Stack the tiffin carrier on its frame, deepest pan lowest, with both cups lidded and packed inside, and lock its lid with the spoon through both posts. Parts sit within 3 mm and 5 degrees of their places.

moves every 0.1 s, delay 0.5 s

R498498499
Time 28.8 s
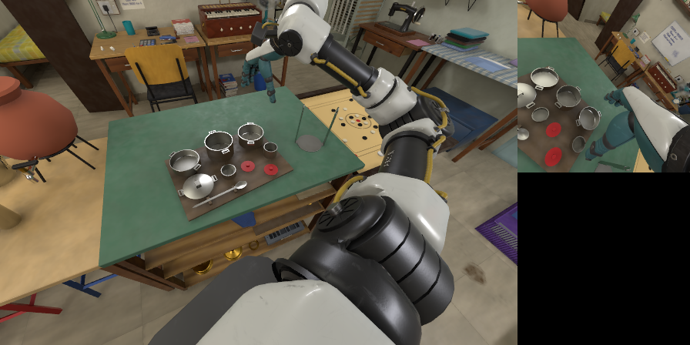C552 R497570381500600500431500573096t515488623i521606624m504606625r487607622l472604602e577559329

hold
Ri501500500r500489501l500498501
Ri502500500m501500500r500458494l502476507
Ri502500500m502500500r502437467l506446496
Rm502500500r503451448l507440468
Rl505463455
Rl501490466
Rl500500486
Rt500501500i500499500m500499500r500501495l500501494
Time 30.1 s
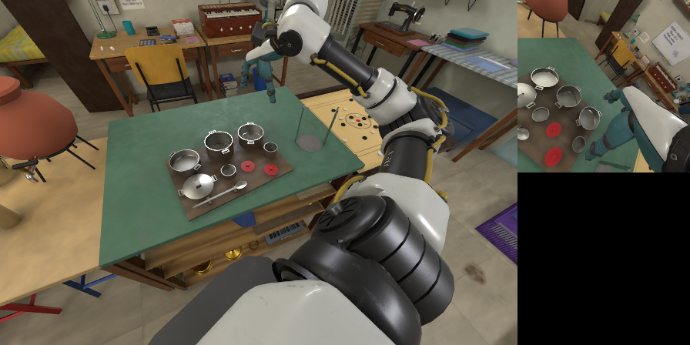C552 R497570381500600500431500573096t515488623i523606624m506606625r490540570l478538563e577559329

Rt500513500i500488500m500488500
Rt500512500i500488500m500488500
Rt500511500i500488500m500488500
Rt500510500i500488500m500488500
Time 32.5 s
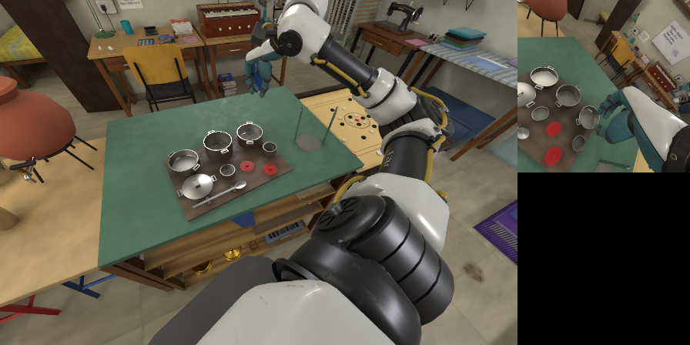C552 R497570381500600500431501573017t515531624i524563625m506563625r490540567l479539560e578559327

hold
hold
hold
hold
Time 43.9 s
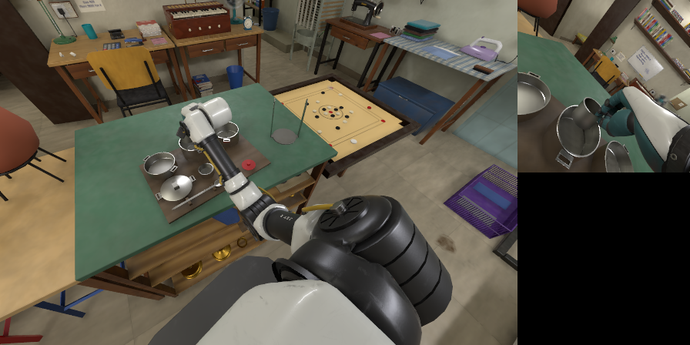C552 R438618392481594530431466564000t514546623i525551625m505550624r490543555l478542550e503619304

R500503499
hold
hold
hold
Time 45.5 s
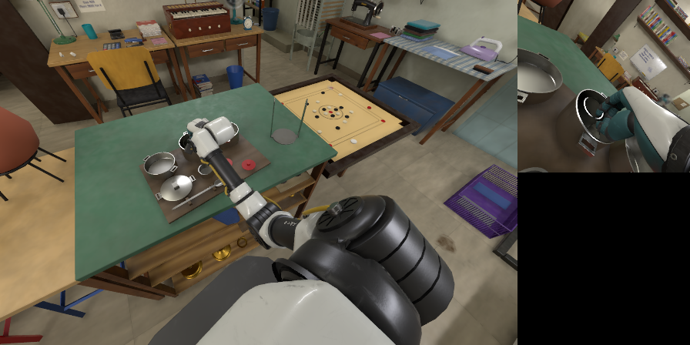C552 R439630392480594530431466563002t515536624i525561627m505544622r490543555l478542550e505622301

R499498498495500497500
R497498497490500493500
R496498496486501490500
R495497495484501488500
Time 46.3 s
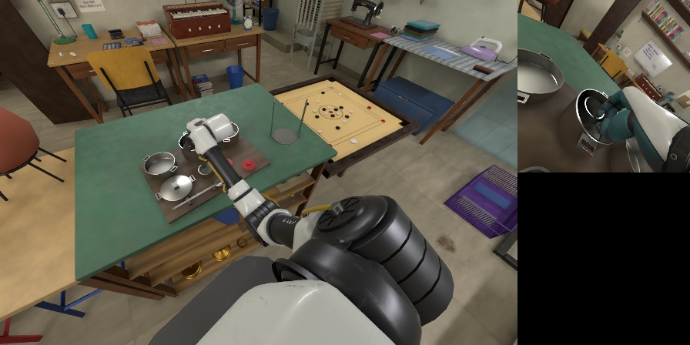C552 R438631391486597521429475566003t515535624i521561626m505543621r490543555l478542550e501618304

R504498495
R506498495
R506498495
R506498496
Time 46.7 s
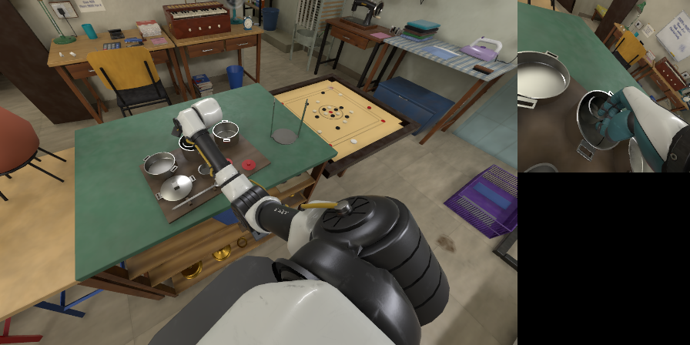C552 R437631389500600501428499569003t515534624i521561626m505543621r490543555l478542550e494611310

R504498497
R502495498
R500492499
R499483499
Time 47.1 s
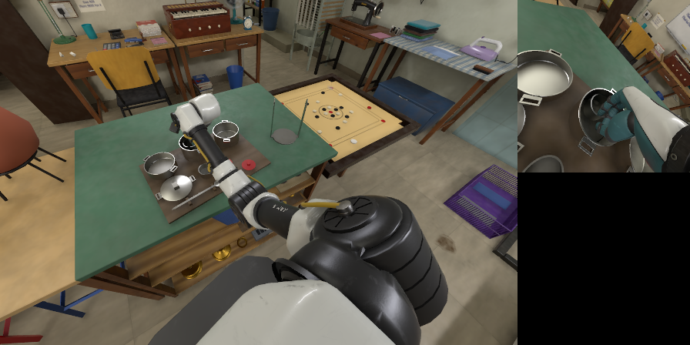C552 R439631388502600497428504569003t515534624i521561626m505543621r490543555l478542550e495611310

R499475499
R499473499
R499477499
R500487499
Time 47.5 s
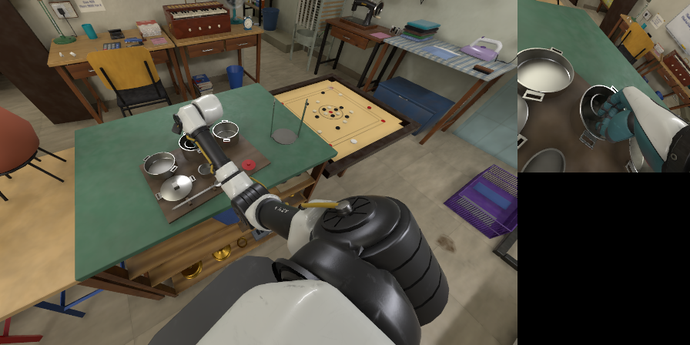C552 R440630387502600497428504569003t515534624i521561626m505543621r490543555l478542550e495612310

R500493499
hold
hold
hold
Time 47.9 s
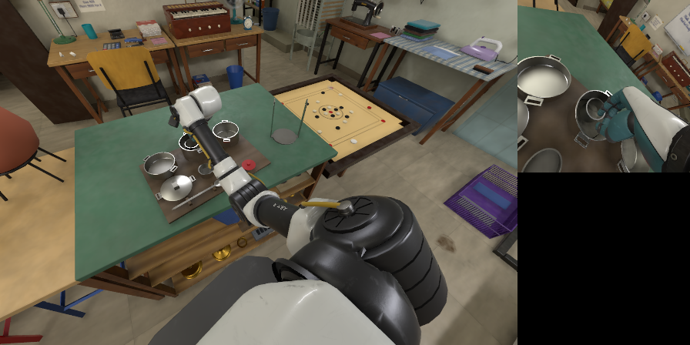C552 R440622387502600498428503569003t515534624i521561626m505543621r490543555l478542550e493609313

hold
hold
R507497495t500493500i502504499m501523504r500497511l501497509
R516495490
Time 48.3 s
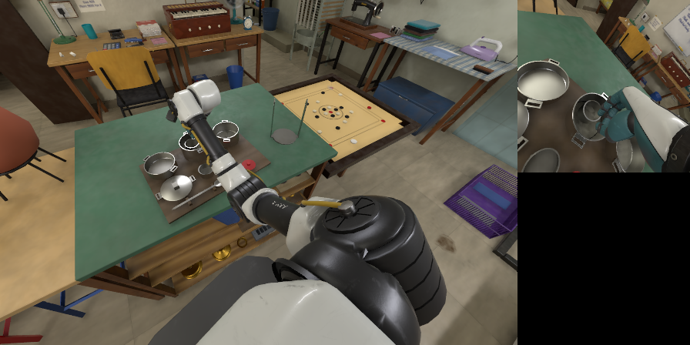C552 R440620387502600497428504569003t515534624i521561626m505543621r490543555l478542550e493608313

R531496482501500501500i502504500m501517503
R543497476501501501500
R552499473502501501500
R552501473
R541512477501500501500
R526521484
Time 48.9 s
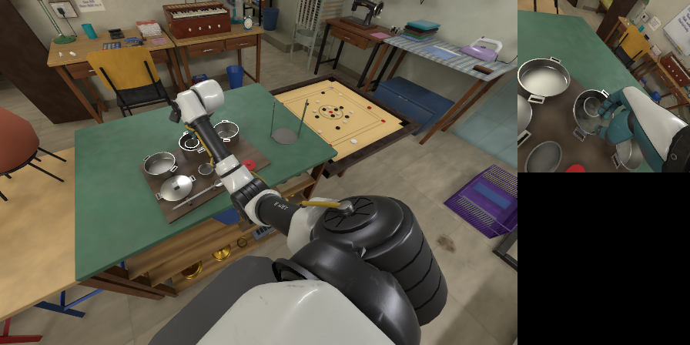C552 R445619384502600498428503569022t514528624i523565625m506565625r490540566l479539559e498612312

R512518491
hold
hold
hold
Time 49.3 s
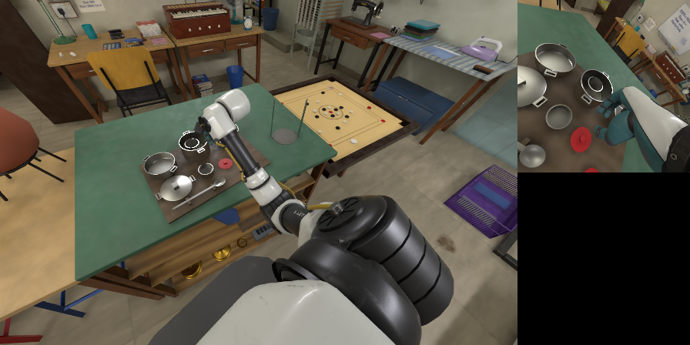C552 R464621375501600501428500570023t515527624i524566625m506565625r490540566l479539559e520620309

hold
hold
hold
R500512499
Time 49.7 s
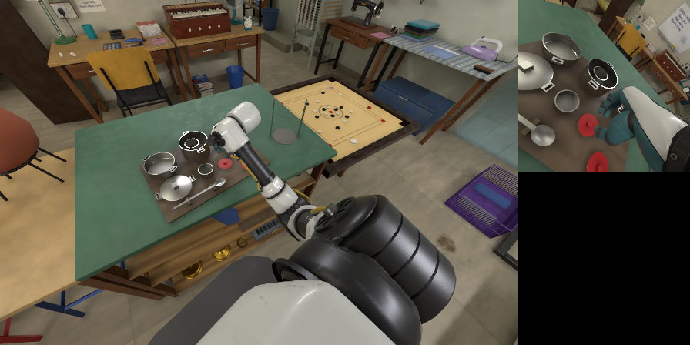C552 R467626373500600500428500570023t515527624i524566625m506565625r490540566l479539559e527622306

R500525499
R501531499
R500525499
R500516499
R499508498
R500502499
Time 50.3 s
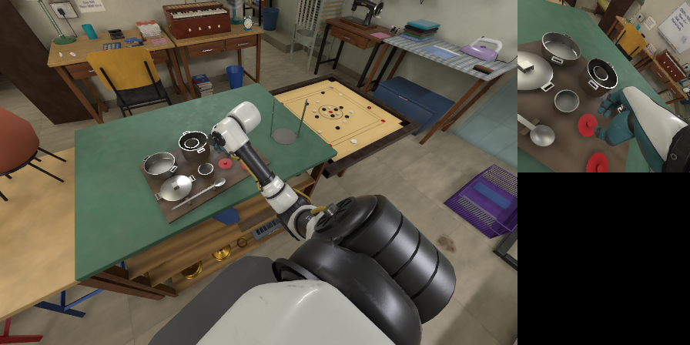C552 R467629373500600500428500570023t515527624i524566625m506565625r490540566l479539559e528623304

hold
hold
hold
Rt500504500i500495500m500495500
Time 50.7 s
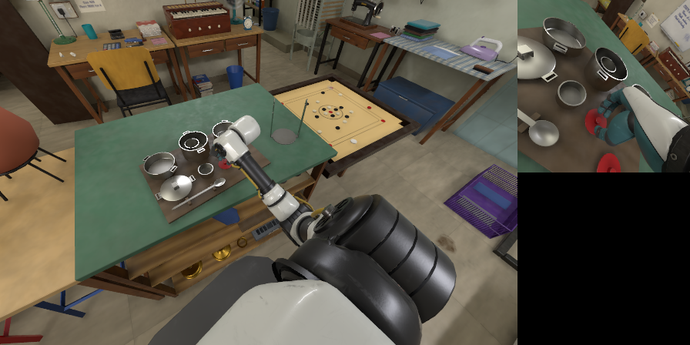C552 R467638373500600500428500570023t515527624i524566625m506565625r490540566l479539559e529625301

hold
Rt500504500i500494500m500495500
Rt500504500i500494500m500495500
Ri500494500m500495500
Rt500499500i500494500m500495500
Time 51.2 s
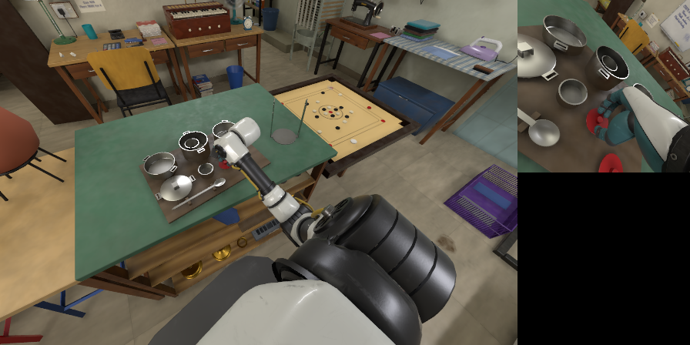C552 R467638373500600500428500570023t515527624i524566625m506565625r490540566l479539559e529625301

Ri500494500m500495500
Ri500499499m500495500
Rt501506499i499498499m500499499
Rt501512497i499497498m500499498r500500498l500501498
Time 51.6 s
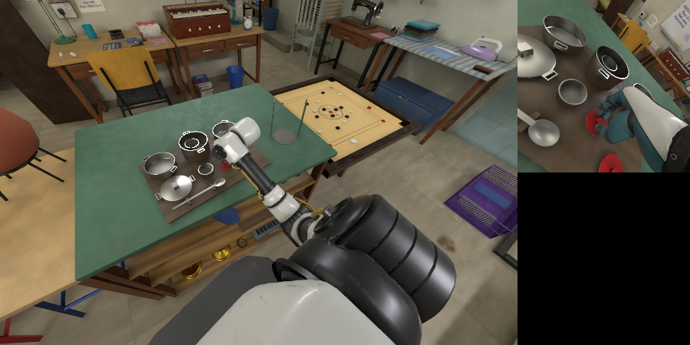C552 R467638373500600500428500570011t515532624i524559626m506558625r490540566l479539559e529625301

Rt502514496i499495498m500498497r500500497l501500497
Ri499493498m500496498r500500497l501500497
Rt502510498i498493498m500497499r500500497l501500497
Rt502511497r500500497
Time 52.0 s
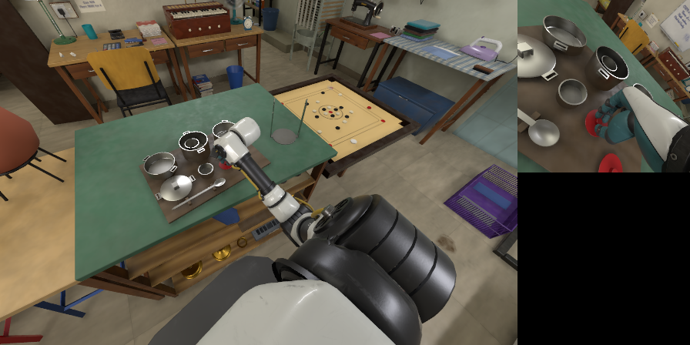C552 R467638373500600500428500570009t514530624i524555626m506552625r490540566l479539559e529625301

Ri498492497r500500497l500500498
Rr500500497l500500498
Rl500500498
Rr500501497l500501498
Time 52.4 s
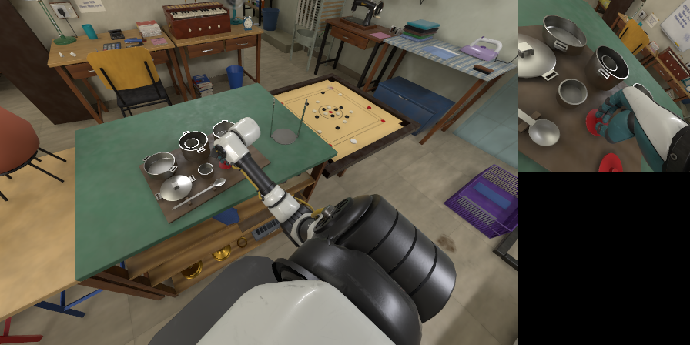C552 R467638373500600500428500570005t515534624i525555626m506552624r490540563l479539556e529625301

R499496498t502510497i498493497
R499489498t502512496l500501499
R496475500t502510497m500499499r499501499l500501499
R492460504t502507498i498494498m500499500
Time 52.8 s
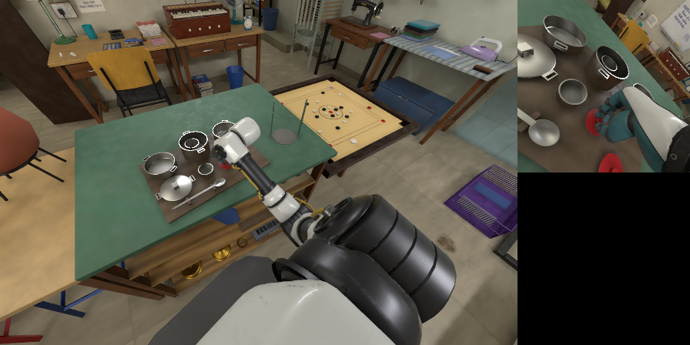C552 R467638373500600500428500570005t515534624i525555626m506552624r490540559l479539553e529625301

R481453509r500501499l500501499
R467454515r500501499
R455465521
R448478524
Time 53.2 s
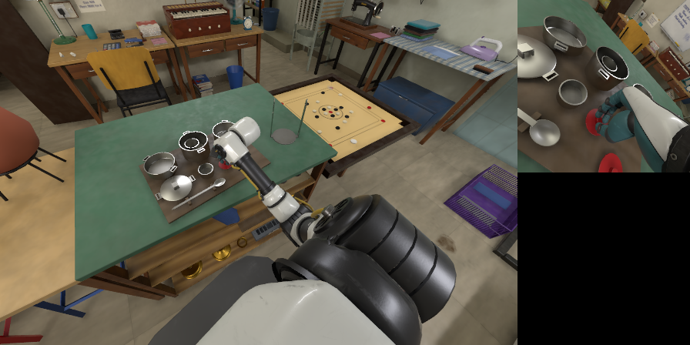C552 R467636373500600500428500570005t515534624i525555626m506552624r490541557l479541552e528624302

R448490524
R450495524t501509497i498492497m499498499r500501500
R459498520t502511497i497491497
R470498514
